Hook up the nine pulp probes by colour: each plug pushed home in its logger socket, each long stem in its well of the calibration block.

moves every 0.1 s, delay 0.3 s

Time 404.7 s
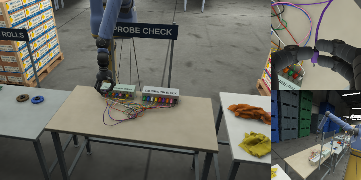C532 R455724595499600500411499454003t500485659i515508661m485513660e485546659

B516505504
hold
hold
hold
hold
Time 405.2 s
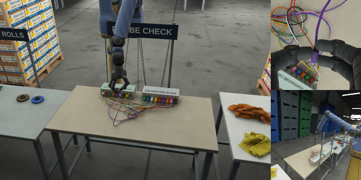C532 R472724598499600500412499452003t500485659i515508661m485513660e500547662

hold
hold
hold
hold
hold
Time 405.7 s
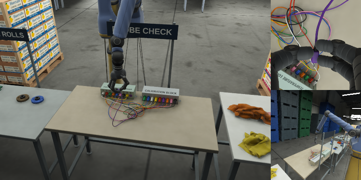C532 R471724598500600500412500452003t500485659i515508661m485513660e501546662

hold
R503507511499504504500
R507517521499508508500
R510524529498510511500
R512529533498512513500
